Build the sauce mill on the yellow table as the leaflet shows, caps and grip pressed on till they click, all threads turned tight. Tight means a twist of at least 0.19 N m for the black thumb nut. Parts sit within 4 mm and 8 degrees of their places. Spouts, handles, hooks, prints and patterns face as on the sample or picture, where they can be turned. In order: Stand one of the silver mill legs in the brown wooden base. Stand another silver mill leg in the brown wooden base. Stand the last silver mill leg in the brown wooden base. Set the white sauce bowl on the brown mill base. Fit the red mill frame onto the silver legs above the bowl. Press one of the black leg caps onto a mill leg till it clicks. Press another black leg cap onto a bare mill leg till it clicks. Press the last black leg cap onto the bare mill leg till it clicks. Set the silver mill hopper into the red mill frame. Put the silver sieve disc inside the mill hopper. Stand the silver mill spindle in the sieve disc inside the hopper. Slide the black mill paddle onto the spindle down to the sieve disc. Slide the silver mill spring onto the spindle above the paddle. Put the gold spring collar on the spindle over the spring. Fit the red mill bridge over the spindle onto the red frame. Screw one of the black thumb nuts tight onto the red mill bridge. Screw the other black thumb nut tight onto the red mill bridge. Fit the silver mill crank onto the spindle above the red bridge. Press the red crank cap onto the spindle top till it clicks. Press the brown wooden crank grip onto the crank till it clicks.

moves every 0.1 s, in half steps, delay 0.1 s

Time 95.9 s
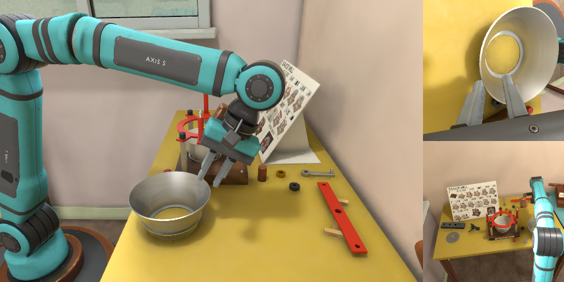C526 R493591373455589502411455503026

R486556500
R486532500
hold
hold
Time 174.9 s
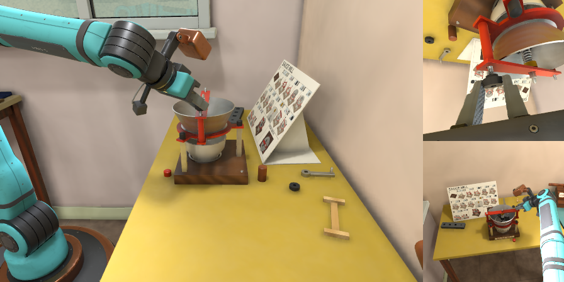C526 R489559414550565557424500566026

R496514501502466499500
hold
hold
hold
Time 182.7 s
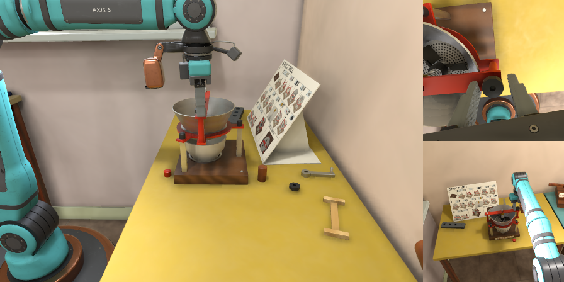C526 R488562413500600500510500401039

R498496502500408500500
R498496502500376498500
R497496501501362498500
R497498501500358500500
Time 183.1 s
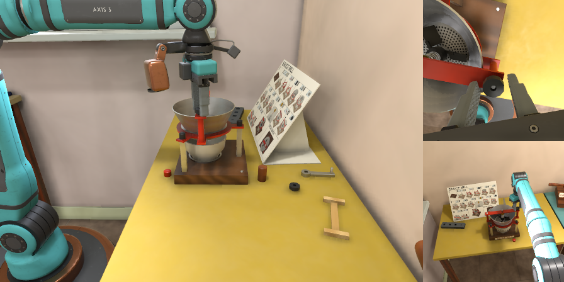C526 R489562413500600500556500417039

R496498502500356500500
R496498501500356500500
R496496500500356500500
R496496499499356498500
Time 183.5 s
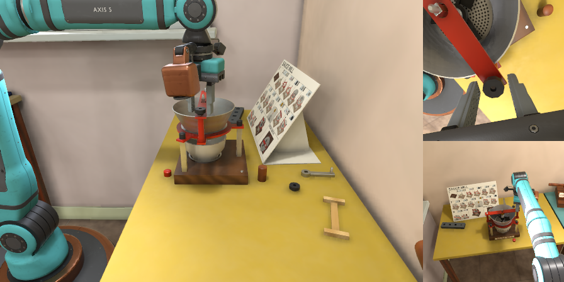C526 R488562413499600500598501482039

R496496500500356498500
R494496499500356498500
R494496500500358500500
R496498500500358500500
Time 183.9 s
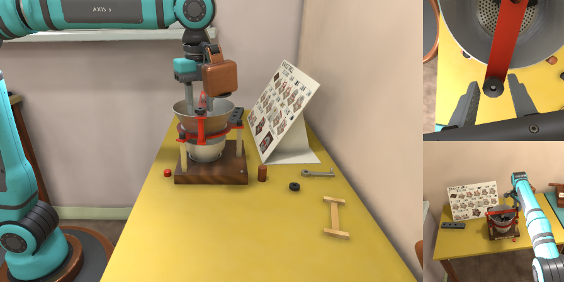C526 R488562413500600500575500566039

R496498499500356500500
R496498498502356499500
R496496497502356499500
R495496497500356500500
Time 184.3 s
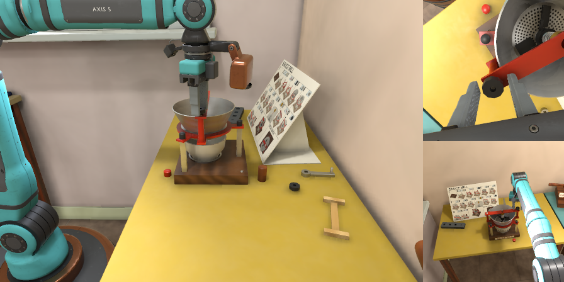C526 R488562413500600500505500600039

R496498498500356500500
R496498497500356500500
R499498497500356500500
R499496497500356500500
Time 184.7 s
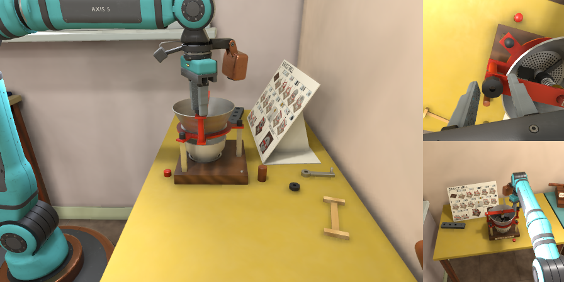C526 R488562413500600499432500573039

R499496499500356500500
R499496498500356500500
R497498499500356500500
R498498498500356502500
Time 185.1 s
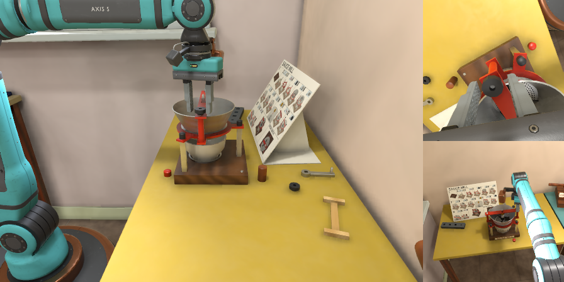C526 R488562413501600499400501502039

R498498498500356502500
R500498498500356500500
R500496500500356500500
R499496502500358500497
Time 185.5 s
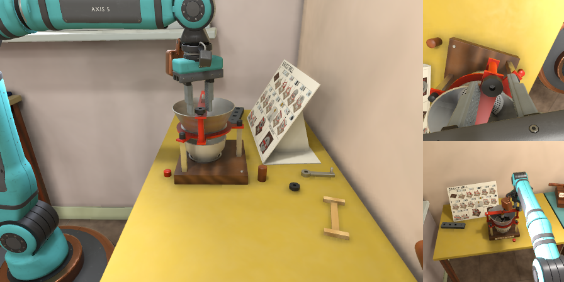C526 R488562413500600500422500437039

R497496500500388500500
R497498499500432500497
hold
R497498499500490500497
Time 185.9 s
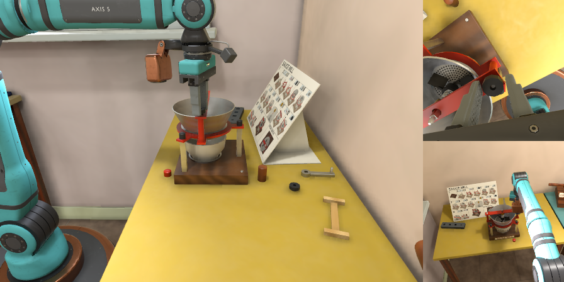C526 R488562413500600500471500404033

hold
R498496501500500500497
hold
R498496499500500500497
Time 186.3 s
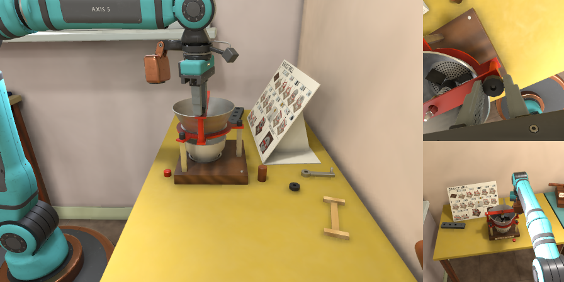C526 R488562413500600500472500404027

hold
hold
R496498499500500500497
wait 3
R498498499500546500500
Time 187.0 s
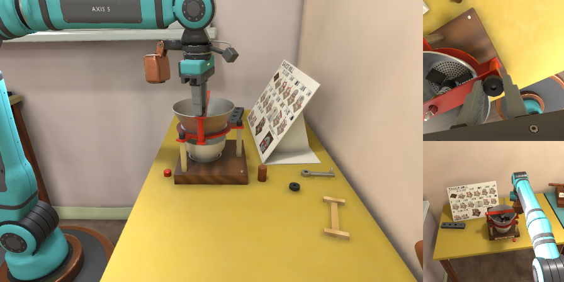C526 R488562413500600500472500404026

R498498499500590500500
R496498499500626500500
R495498498500638500500
R494498499500642500500
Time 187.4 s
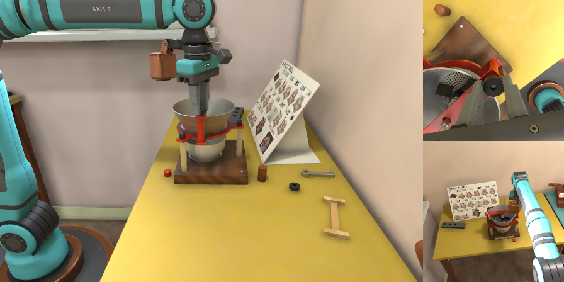C526 R488562413500600500425500434026

R496498499500642500500
R496498500500644500500
R496498501500644500500
R496498502500644500500
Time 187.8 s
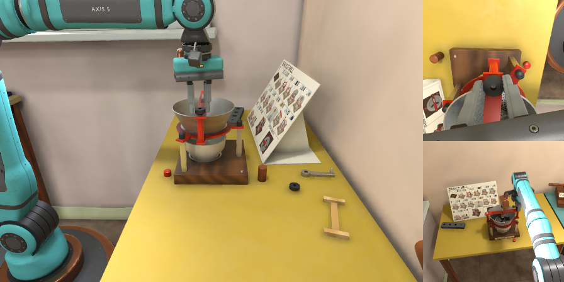C526 R488562413500600500400500498026

R496498500500644500500
R496498501500644500500
R496498500500644500500
R496498501500644500500
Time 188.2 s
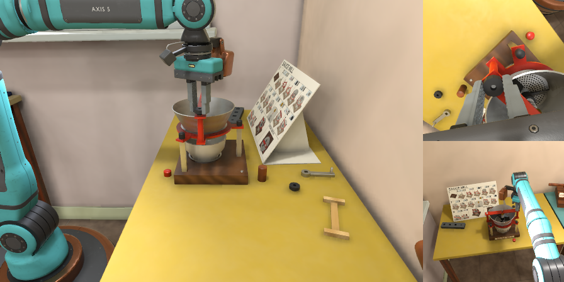C526 R488562413500600500429500571026

R496498502500644500500
R497498501500644500500
R498498501500644500500
R498498502500644500500
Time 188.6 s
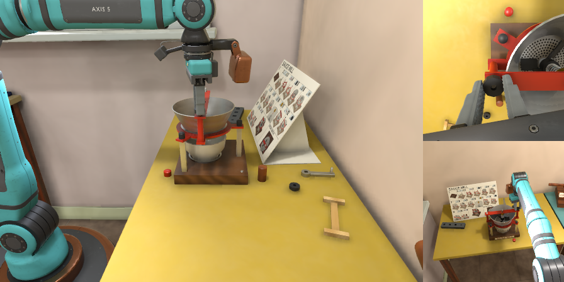C526 R488562413499600500511500599026

R498498502500644500500
R498498501500644500500
R500498500500644500500
R500498500500644500500
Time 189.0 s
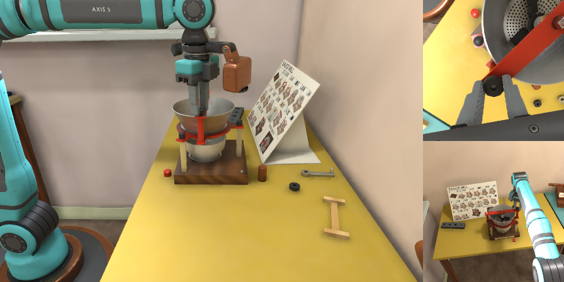C526 R488562413500600501573500568026

R500498500500644500500
R498498499500644500500
R498498500500644500500
R498498498500644500500
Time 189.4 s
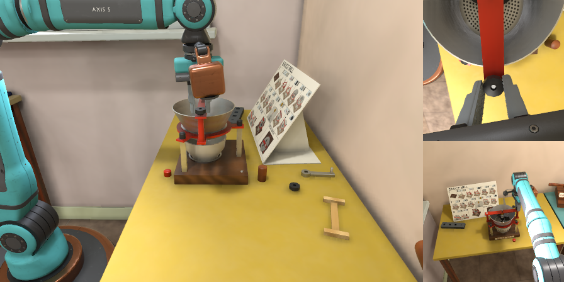C526 R488562413500600501600500495026

R498498498500644500500
R499498498500644500500
R499498498500644500500
R497498497500642500500
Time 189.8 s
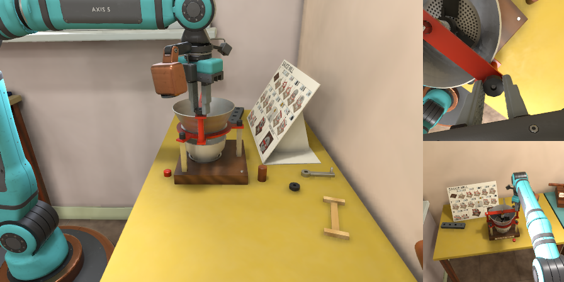C526 R488562413500600500566500425026

R497498498500616500500
R496498498500572500500
R496498499500534500500
hold
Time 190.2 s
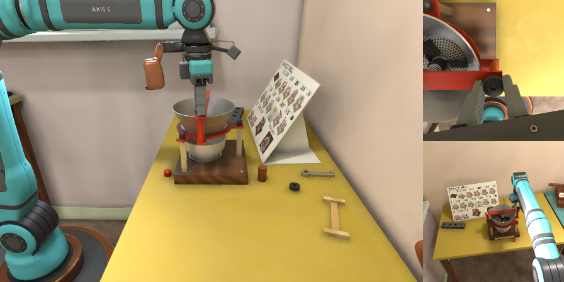C526 R488562413501600500512500401026

hold
hold
hold
R498498500500500500514
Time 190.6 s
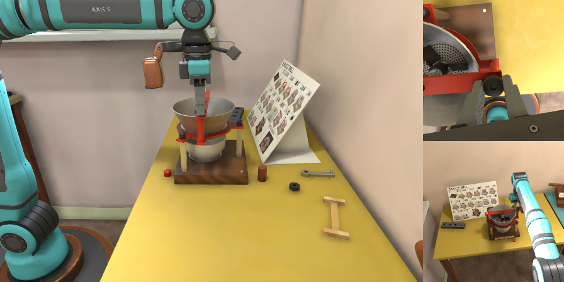C526 R488562413501600500510500401026

hold
hold
hold
R496496500500490500500
R496496500500452500500
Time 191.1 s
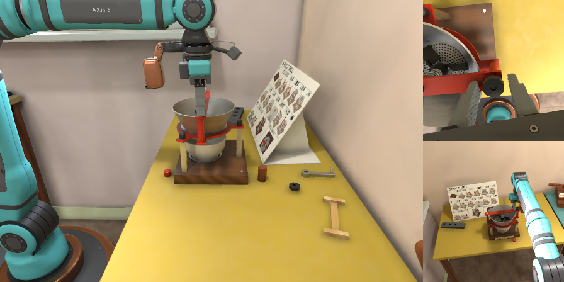C526 R489562413500600500511500401040

R498496500500408500500
R498498500500376500500
R497498501500362500500
R497498501500358500500
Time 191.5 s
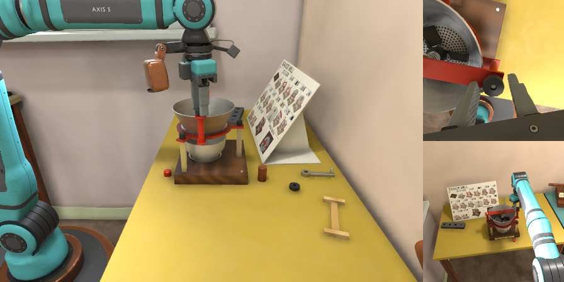C526 R489562413500600500563500423040

R496496502500356500500
R496498501500356500500
R496498500500356500500
R496498501500356500500
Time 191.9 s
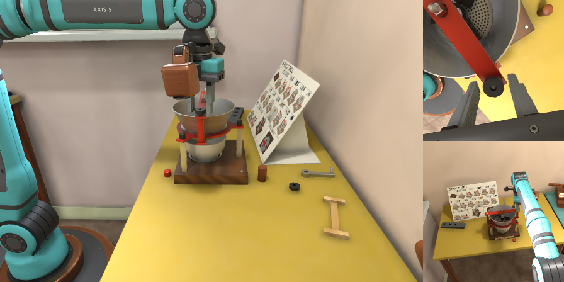C526 R488562413499600500598501482040

R496496500500356498500
R496496500500356498500
R494496498501356498500
R494498499500356500500
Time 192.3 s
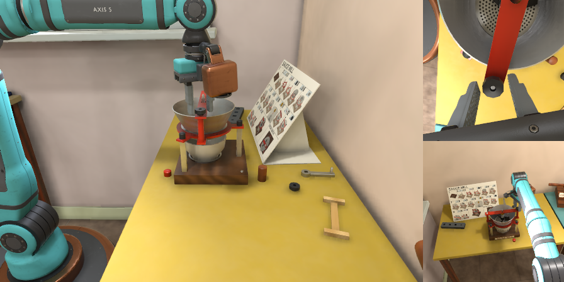C526 R488562413500600500575500566040

R496498499500358500500
R496498498500358500500
R496498497502356499500
R495498497502356499500
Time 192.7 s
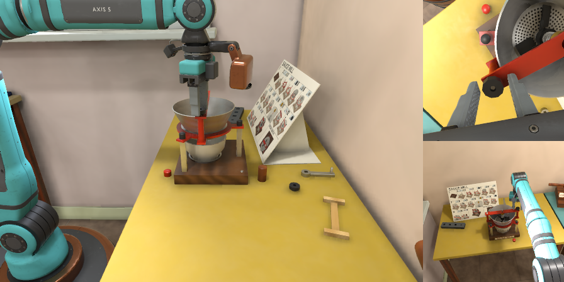C526 R488562413499600499516501599040

R496496498500356500500
R496496497500356500500
R498496499500356500500
R498498499500356500500
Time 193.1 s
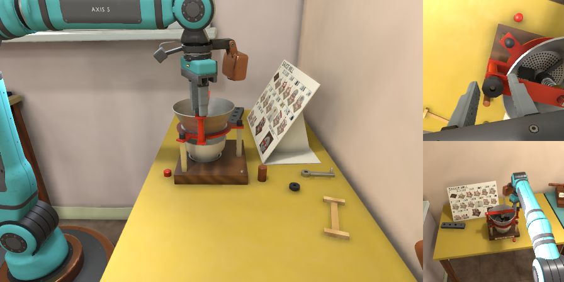C526 R488562413500600499440500580040

R499498499500356500500
R498498497500356500500
R498498496500356500500
R500498498500356500500
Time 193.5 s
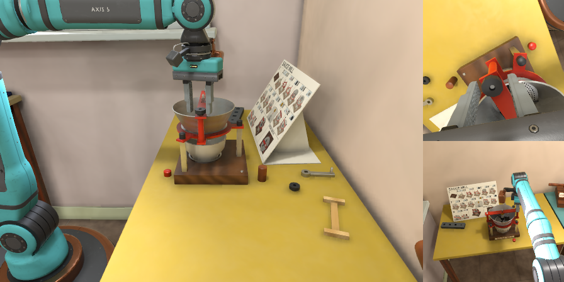C526 R488562413501600499400501502040

R498498500500356500500
R498498500500356502500
R498496499499356502500
R500496500500358500497
